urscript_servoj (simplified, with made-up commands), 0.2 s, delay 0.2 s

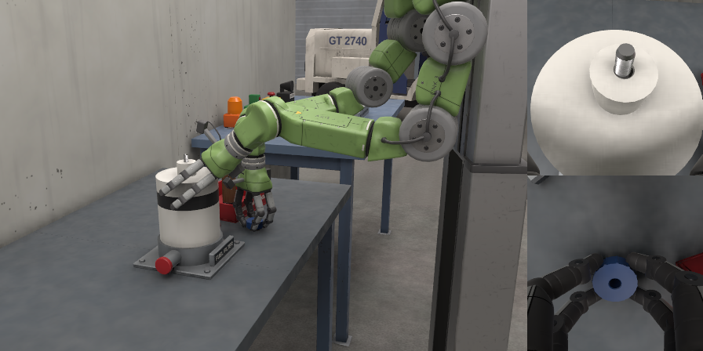R joints -18 -24 51 53 151 96 -150, 401 -94 19, 0 0 -100, 75 -66 0, 21, tips 18 -18 146, 18 18 146, -18 19 146, -18 -19 146. L joints -14 -28 27 99 17 -56 105, 518 85 169, 74 -21 -64, -24 -97 4, 126, tips 19 98 129, 18 -97 132, -18 -96 133, -18 97 132. Torso joints 818. Base. Camera 201 1182 524, 13 -95 -28, -99 -13 -1
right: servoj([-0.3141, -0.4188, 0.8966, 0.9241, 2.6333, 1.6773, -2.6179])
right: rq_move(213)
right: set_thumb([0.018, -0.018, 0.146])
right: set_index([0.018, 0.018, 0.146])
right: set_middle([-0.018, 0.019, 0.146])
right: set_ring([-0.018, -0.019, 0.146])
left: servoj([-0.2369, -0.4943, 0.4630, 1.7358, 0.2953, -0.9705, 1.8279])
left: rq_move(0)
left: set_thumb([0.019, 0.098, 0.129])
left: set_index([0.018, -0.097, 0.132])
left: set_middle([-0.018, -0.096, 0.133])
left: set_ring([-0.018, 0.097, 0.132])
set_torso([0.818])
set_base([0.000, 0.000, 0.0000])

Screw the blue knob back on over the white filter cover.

right: servoj([-0.3133, -0.4148, 0.8972, 0.9202, 2.6326, 1.6795, -2.6285])
right: rq_move(255)
right: set_thumb([0.018, 0.006, 0.134])
right: set_index([0.018, -0.015, 0.128])
right: set_middle([-0.018, -0.015, 0.128])
right: set_ring([-0.018, 0.015, 0.128])
left: servoj([-0.2392, -0.4940, 0.4655, 1.7347, 0.2932, -0.9757, 1.8460])
left: set_index([0.018, -0.099, 0.130])
left: set_middle([-0.018, -0.098, 0.131])
left: set_ring([-0.018, 0.099, 0.131])
